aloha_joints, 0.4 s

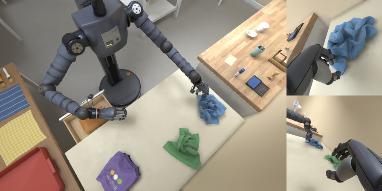R joints 13 62 -15 107 122 -36 -51, 524 -235 1002, 32 57 -75, 54 54 65, 44, tips 15 17 124, 21 76 125, 4 77 126, -12 77 121, -27 79 109. L joints 52 20 -30 50 8 -62 43, 751 341 846, 7 4 -100, -87 -49 -8, 25, tips 15 -28 124, 21 -67 125, 4 -68 125, -13 -67 122, -28 -69 109. Torso joints 701. Base. Camera 780 -290 1839, -29 26 -92, 63 77 2
[0.915, 0.344, -0.517, 0.871, 0.133, -1.083, 0.756, 0.26, 0.015, -0.028, 0.124, 0.021, -0.067, 0.125, 0.004, -0.068, 0.125, -0.013, -0.067, 0.122, -0.028, -0.069, 0.109, 0.224, 1.082, -0.265, 1.871, 2.122, -0.634, -0.898, 0.46, 0.015, 0.017, 0.124, 0.021, 0.076, 0.125, 0.004, 0.077, 0.126, -0.012, 0.077, 0.121, -0.027, 0.079, 0.109, 0.701, 0.000, 0.000, 0.000]

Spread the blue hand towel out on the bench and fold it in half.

[0.895, 0.337, -0.518, 0.847, 0.121, -1.044, 0.768, 0.27, 0.015, -0.026, 0.124, 0.021, -0.067, 0.125, 0.004, -0.067, 0.125, -0.013, -0.067, 0.122, -0.028, -0.070, 0.109, 0.223, 1.082, -0.265, 1.870, 2.122, -0.635, -0.898, 0.46, 0.015, 0.017, 0.124, 0.021, 0.076, 0.126, 0.004, 0.077, 0.126, -0.012, 0.077, 0.121, -0.027, 0.079, 0.109, 0.701, 0.000, 0.000, 0.000]
